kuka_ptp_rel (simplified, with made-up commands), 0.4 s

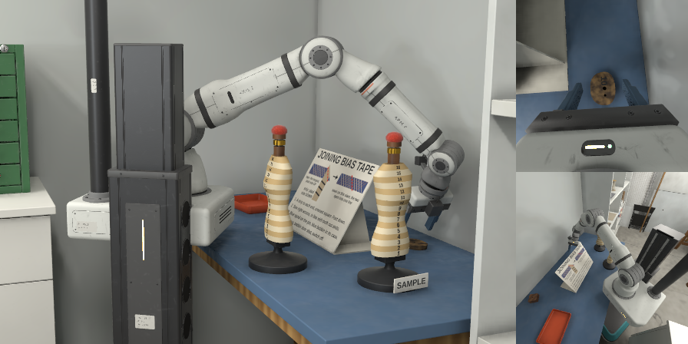R joints 91 58 76 29 67 40, 151 -590 54, 45 28 -85, 53 -85 1, 74. Torso joints 486. Base. Camera -1707 -550 495, 97 19 -17, 19 -98 1

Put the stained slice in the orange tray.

PTP_REL {A1 0.03, A2 2.67, A3 -0.54, A4 0.70, A5 -2.04, A6 -0.87}
